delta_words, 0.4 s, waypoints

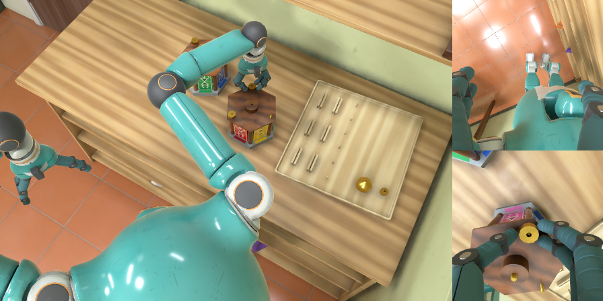R 45 1111 792, 0 100 0, 95 0 31, 25, tips 0 -22 145, 12 21 147, -12 20 147. L -421 880 371, 0 100 0, 88 0 47, 126, tips 0 75 145, 12 -74 147, -12 -74 147. Base. Camera 1257, -3 89 45, 100 3 0

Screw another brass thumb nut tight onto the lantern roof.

R right 0 ccw 3 close 9t500505500i500495500m500495500 L right 0 B500500500
